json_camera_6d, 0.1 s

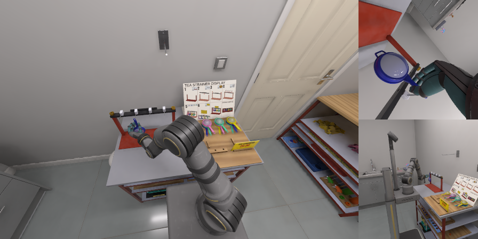R -252 30 700, -14 -72 68, -99 10 -10, 10, tips 12 27 105, 18 49 106, 3 50 105. Base. Head -8 47. Camera 1554, 0 -68 -73
{"arm": {"position": [-0.252, 0.030, 0.700], "rotation": [-0.002, 0.684, 0.730, -0.990, 0.100, -0.096], "gripper": 0.010, "thumb": [0.012, 0.027, 0.105], "index": [0.018, 0.049, 0.106], "middle": [0.003, 0.050, 0.105]}, "base": [0.000, 0.000, 0.000], "head": [-0.139, 0.821]}

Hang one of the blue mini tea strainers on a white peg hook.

{"arm": {"position": [-0.255, 0.020, 0.714], "rotation": [-0.017, 0.695, 0.719, -0.988, 0.099, -0.119], "gripper": 0.000, "thumb": [0.014, 0.039, 0.101], "index": [0.017, 0.040, 0.103], "middle": [0.003, 0.046, 0.104]}, "base": [0.000, 0.000, 0.000], "head": [-0.140, 0.821]}
